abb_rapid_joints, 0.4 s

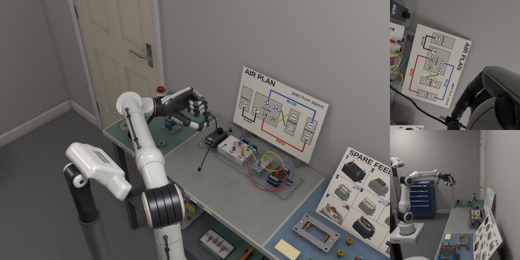R joints -60 6 87 -106 105 -18, 516 267 401, 37 -85 -37, 92 40 0, 0, tips 25 51 154, 26 77 157, 9 65 89, -14 61 79, -31 59 72. Torso joints 430. Base. Camera -298 -419 1307, 55 51 -66, 67 -74 -1
MoveAbsJ [-60.3,5.9,87.3,-106.0,105.0,-17.6], vmax, fine, tool0;
g_MoveTo 0.0;
Set_thumb [25.2,51.5,154.5];
Set_index [26.3,77.0,156.7];
Set_middle [9.2,64.6,88.6];
Set_ring [-14.2,60.8,79.4];
Set_little [-31.0,59.2,72.2];
Set_torso [430.0];
Set_base [0.0,0.0,0.0];

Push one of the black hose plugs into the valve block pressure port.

MoveAbsJ [-63.9,15.4,75.4,-108.7,110.6,-21.7], vmax, fine, tool0;
g_MoveTo 0.4;
Set_thumb [28.2,67.5,146.5];
Set_index [29.3,63.0,148.7];
Set_middle [9.2,64.7,88.6];
Set_ring [-14.4,61.3,79.1];
Set_little [-30.4,59.1,72.2];
Set_base [0.1,0.1,0.0];
